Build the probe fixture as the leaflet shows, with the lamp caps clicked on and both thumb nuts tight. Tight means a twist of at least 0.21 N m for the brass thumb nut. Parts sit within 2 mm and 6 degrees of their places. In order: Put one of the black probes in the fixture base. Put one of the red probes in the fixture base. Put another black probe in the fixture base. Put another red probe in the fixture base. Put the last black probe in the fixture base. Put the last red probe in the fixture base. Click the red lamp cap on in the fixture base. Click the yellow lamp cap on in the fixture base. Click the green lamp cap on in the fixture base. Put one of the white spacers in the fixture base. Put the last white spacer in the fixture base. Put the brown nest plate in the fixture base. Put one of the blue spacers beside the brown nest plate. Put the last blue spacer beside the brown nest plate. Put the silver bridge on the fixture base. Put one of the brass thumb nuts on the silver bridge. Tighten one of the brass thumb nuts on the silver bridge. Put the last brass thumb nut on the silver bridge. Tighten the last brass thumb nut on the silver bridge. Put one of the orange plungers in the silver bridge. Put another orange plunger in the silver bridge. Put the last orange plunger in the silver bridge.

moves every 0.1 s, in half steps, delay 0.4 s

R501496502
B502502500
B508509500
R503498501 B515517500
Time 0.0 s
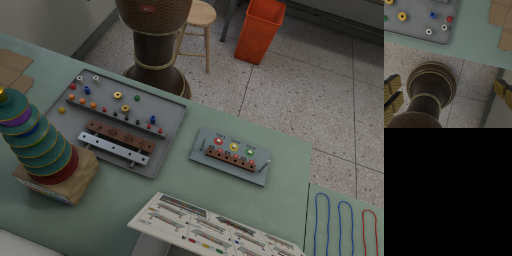C557 R424615430500600500400500506132e458472496

B522525500
B529531500
B534536499
B536540499
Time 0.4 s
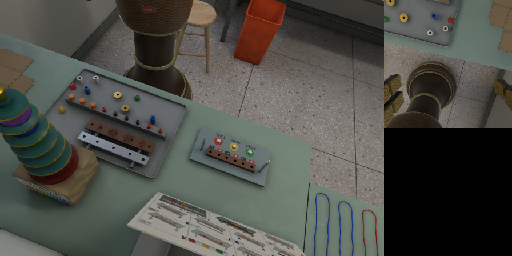C557 R426615427500600500400500506132e462472492

B537541500
B537540500
B535538500
B530534500
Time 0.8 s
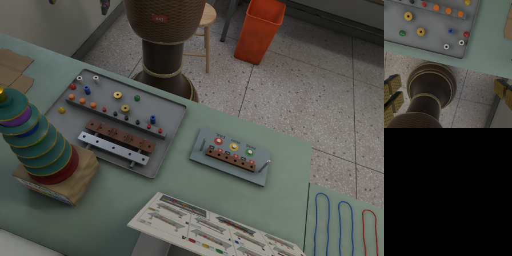C557 R439615413500600500400500506132e472472481

B525528500
B518520500
B511512500
hold
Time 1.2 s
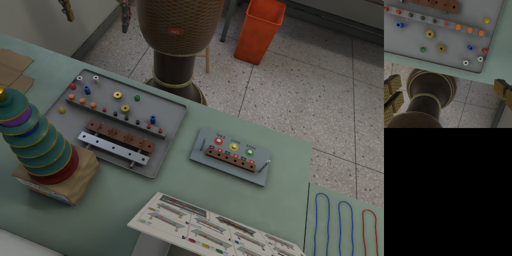C557 R455615397500600500400500506132e488472465

hold
hold
hold
hold
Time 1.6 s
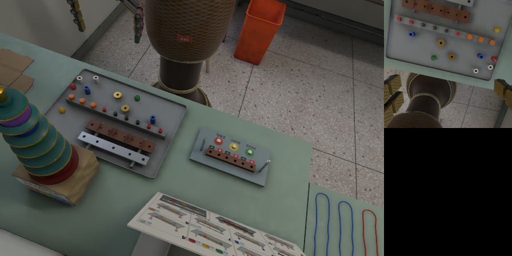C557 R463615390499600500400499506132e497472457

R509510486500488500460
R512520476500474500460
R512526471500468500460
R512526471500464500500
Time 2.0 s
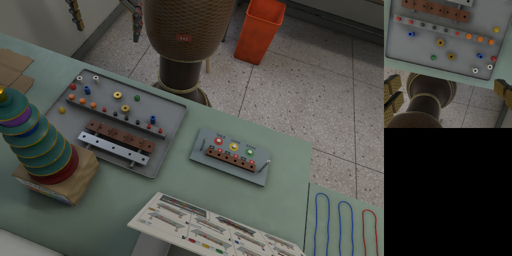C557 R462615390500600500400500506132e497472456

R513526473498464501460
R512524476497464499460
R510522477497464499460
R510522477498464501460
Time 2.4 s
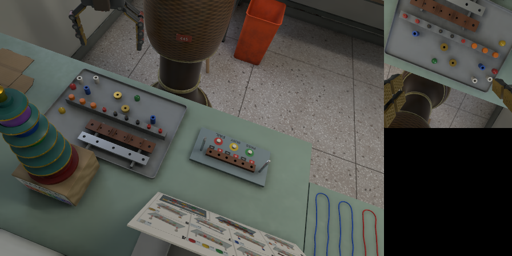C557 R464620385500600501401500487125e496475451

R510524477500462500460
R510524477500462500460
R509524479500464500460
R509524482497464499461
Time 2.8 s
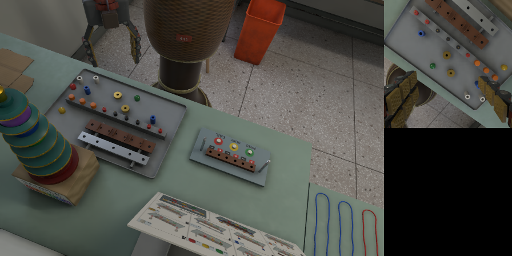C557 R466627378500600500410500457086e495480443

R509526482497464499500
R509528484500464500500
R509530482500464500500
R509534484500462500500
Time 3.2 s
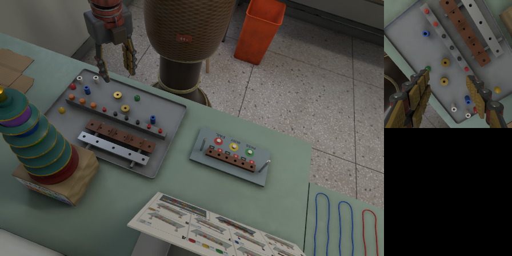C557 R468632373500600501423500436054e494483438

R508538485497462499500
R506542490497466499500
R503540496498476501500
R502532499498486501500
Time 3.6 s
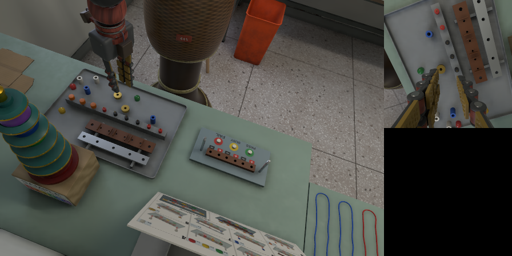C557 R470639369500600501444501417028e493488432

R503516501
R502504504
R501496502500500500500
hold
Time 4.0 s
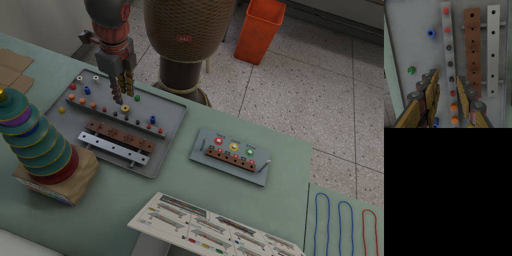C557 R470649366500600500465500406028e492495425

hold
hold
hold
R502494504
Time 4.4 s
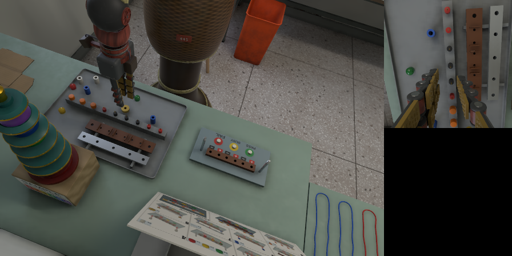C557 R470650366500600500465500406028e492496424

hold
hold
hold
R503514501
R502536499
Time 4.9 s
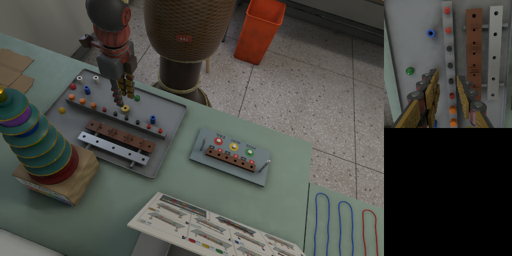C557 R471650366500600500465500406028e492496424

R504556498
R503562496498498501500
R504552498
R502534499
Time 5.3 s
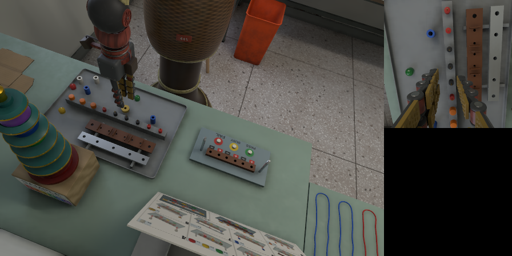C557 R471652367500600501465501406028e492496424

R503514501
hold
R501496502500500500500
hold
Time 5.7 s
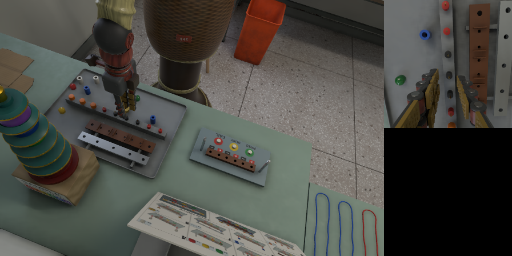C557 R471665365500600500466500406028e490505417

hold
R498504501
R496512502
R498520501
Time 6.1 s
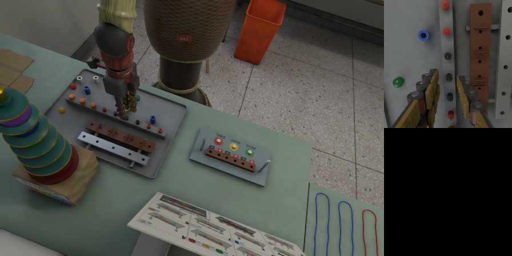C557 R471666365500600500466500406028e490507416

R500522500
R501518502
R501510502
R501502502
